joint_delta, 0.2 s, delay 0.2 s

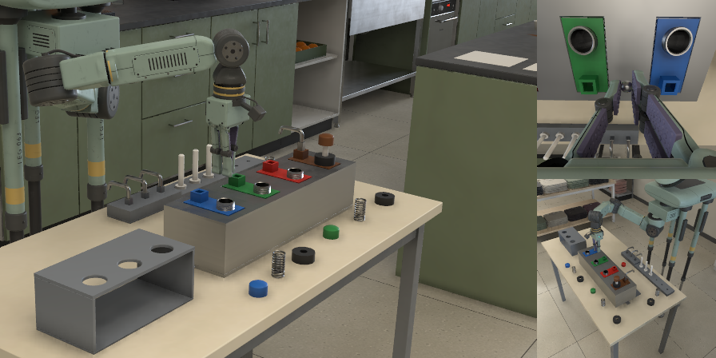R joints 64 106 -75 103 -70 101 43, 682 -77 178, -1 0 -100, 0 -100 0, 14. Torso joints 597. Base. Camera 1713 -1509 753, -51 80 -32, 83 56 5

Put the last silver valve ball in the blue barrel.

R492485459384451498379496
